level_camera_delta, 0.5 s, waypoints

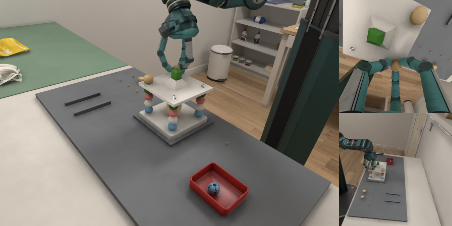R 36 274 650, -1 100 0, -53 0 85, 23, tips 0 -19 152, 17 10 153, -18 10 153. Base. Camera 429, 3 56 83, 100 -5 0

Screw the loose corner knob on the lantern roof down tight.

R500501501500562499483t500510495i487492493m516491491 B500500500
